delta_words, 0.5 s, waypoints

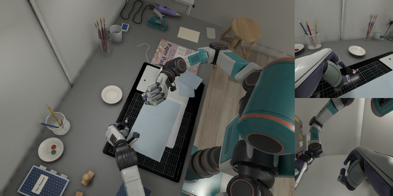R 56 664 306, -86 26 -44, 21 -61 -77, 0, tips 17 34 104, 18 62 105, 6 36 87, -8 32 78, -18 32 70. L -25 889 281, 31 74 60, 89 -1 -45, 5, tips 15 -27 122, 16 -62 122, 7 -32 70, -8 -29 64, -17 -31 57. Camera 945, 10 89 44, 99 -11 0

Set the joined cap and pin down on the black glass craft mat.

R right 0t500500500i500500500m500501500r500500500l500500501 L left 1 down 31 away 2 tipnear 2 tipleft 2 close 5t503471488i506530489m500500500r500500499l501500501
